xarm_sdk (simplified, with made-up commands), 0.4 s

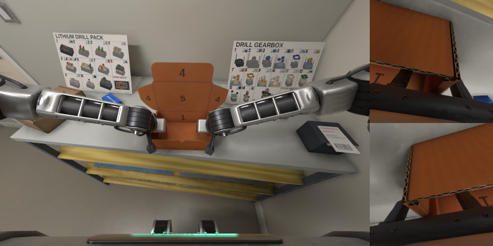R 441 -105 885, 49 -3 -87, 4 100 -1, 86. L 448 125 885, 49 -1 -87, 2 100 0, 67. Base. Head 0 50. Camera 117 0 1320, 64 0 -77, 0 -100 0
right.set_servo_cartesian([440.5, -105.0, 884.6, -179.4, 29.6, 177.8])
right.set_gripper_position(662)
left.set_servo_cartesian([447.6, 125.0, 884.6, 179.9, 29.6, 178.7])
left.set_gripper_position(521)
base.move(0.0, 0.0, 0.0)
head.move(0.0, 50.0)

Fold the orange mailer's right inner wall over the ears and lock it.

right.set_servo_cartesian([436.6, -113.9, 910.6, -179.4, 29.6, 177.3])
right.set_gripper_position(659)
left.set_servo_cartesian([444.7, 130.3, 929.6, 178.1, 30.8, 178.8])
head.move(0.1, 49.8)
